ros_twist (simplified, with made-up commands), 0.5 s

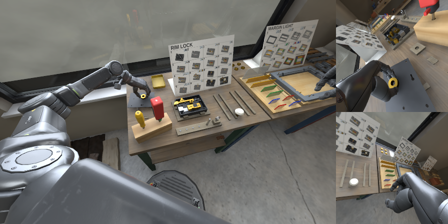R 529 -344 282, -2 -2 -100, 100 0 -2, 14, tips 15 26 124, 16 67 125, 6 43 74, -10 40 66, -21 39 60. L 499 364 41, 0 0 -100, -50 87 0, 23, tips 14 -27 124, 24 -64 125, 7 -66 125, -10 -43 56, -22 -42 51. Base. Head 21 51. Camera 97 28 559, 54 23 -81, 36 -93 -2

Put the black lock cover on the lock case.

right_twist: {linear: {x: 0.000, y: 0.000, z: 0.000}, angular: {x: 0.00, y: 0.00, z: 0.00}}
right_gripper: {position: 0.014}
right_thumb: {thumb_x: 0.000, thumb_y: 0.000, thumb_z: 0.000}
right_index: {index_x: 0.000, index_y: 0.000, index_z: 0.000}
right_middle: {middle_x: 0.000, middle_y: 0.000, middle_z: 0.000}
right_ring: {ring_x: 0.000, ring_y: 0.000, ring_z: 0.000}
right_little: {little_x: 0.000, little_y: 0.000, little_z: 0.000}
left_twist: {linear: {x: 0.001, y: -0.001, z: 0.012}, angular: {x: 0.00, y: 0.00, z: 0.00}}
left_gripper: {position: 0.009}
left_thumb: {thumb_x: 0.004, thumb_y: 0.002, thumb_z: 0.000}
left_index: {index_x: 0.002, index_y: -0.002, index_z: 0.000}
left_middle: {middle_x: 0.000, middle_y: 0.000, middle_z: 0.000}
left_ring: {ring_x: 0.000, ring_y: 0.000, ring_z: 0.000}
left_little: {little_x: 0.000, little_y: 0.000, little_z: 0.000}
cmd_vel: {linear: {x: 0.000, y: 0.000}, angular: {z: 0.000}}
head: {pan: 0.00, tilt: 0.00}
